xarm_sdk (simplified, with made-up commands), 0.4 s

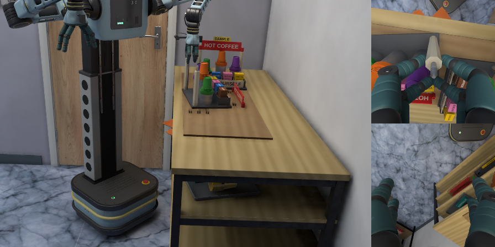R 319 -411 308, 0 0 -100, 0 100 0, 112, tips 19 -66 131, 19 66 131, -19 66 131, -19 -66 131. L 359 212 175, 0 0 -100, -77 64 0, 17, tips 19 17 130, 19 -16 131, -19 -6 127, -19 6 127. Base. Camera 1597 -1224 619, -61 70 -39, 74 67 6
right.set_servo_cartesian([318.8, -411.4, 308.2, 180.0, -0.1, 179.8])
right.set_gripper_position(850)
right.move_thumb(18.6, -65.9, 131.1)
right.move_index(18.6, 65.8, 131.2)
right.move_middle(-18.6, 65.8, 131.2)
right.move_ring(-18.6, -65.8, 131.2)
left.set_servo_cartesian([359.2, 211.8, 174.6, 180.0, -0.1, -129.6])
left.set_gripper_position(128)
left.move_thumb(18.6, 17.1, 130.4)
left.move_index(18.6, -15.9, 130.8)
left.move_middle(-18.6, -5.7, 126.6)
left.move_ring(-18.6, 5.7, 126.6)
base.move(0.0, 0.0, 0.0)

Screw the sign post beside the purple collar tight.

right.set_servo_cartesian([318.7, -411.5, 308.2, 180.0, -0.1, 179.9])
right.move_thumb(18.6, -65.8, 131.2)
right.move_index(18.6, 65.7, 131.2)
right.move_middle(-18.6, 65.7, 131.2)
right.move_ring(-18.6, -65.7, 131.2)
left.set_servo_cartesian([350.3, 215.4, 174.4, 179.8, -0.1, -100.6])
left.set_gripper_position(201)
left.move_thumb(18.6, 23.0, 130.5)
left.move_index(18.6, -21.3, 131.0)
left.move_middle(-18.6, -11.7, 127.0)
left.move_ring(-18.6, 11.7, 127.0)
base.move(0.1, -0.1, 0.0)
